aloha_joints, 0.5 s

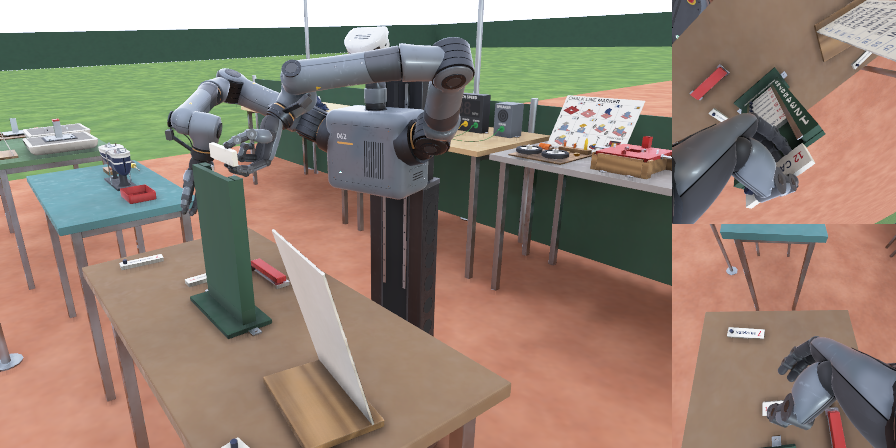R joints 114 82 -113 101 -81 78 0, 558 -272 194, 60 18 -78, -57 -59 -57, 44, tips 16 16 124, 26 77 125, 6 77 125, -13 40 66. L joints 130 62 -106 101 -89 48 56, 625 21 379, 96 -28 -5, 5 0 100, 27, tips 16 -24 124, 25 -68 125, 6 -68 125, -14 -43 56. Torso joints 586. Base. Camera 1345 895 612, -73 -60 -34, -63 78 -3
[2.277, 1.080, -1.851, 1.758, -1.559, 0.832, 0.978, 0.28, 0.016, -0.024, 0.124, 0.025, -0.068, 0.125, 0.006, -0.068, 0.125, -0.014, -0.043, 0.056, 1.987, 1.425, -1.964, 1.768, -1.412, 1.365, 0.001, 0.46, 0.016, 0.016, 0.124, 0.026, 0.077, 0.125, 0.006, 0.077, 0.125, -0.013, 0.040, 0.066, 0.586, 0.000, 0.000, 0.000]

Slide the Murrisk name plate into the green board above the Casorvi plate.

[2.268, 1.060, -1.860, 1.747, -1.612, 0.797, 1.020, 0.13, 0.017, -0.037, 0.121, 0.024, -0.061, 0.123, 0.006, -0.061, 0.123, -0.013, -0.043, 0.056, 1.860, 1.318, -2.017, 1.424, -1.421, 1.480, -0.518, 0.46, 0.016, 0.016, 0.124, 0.026, 0.076, 0.125, 0.006, 0.076, 0.124, -0.013, 0.040, 0.066, 0.586, 0.000, 0.000, 0.000]
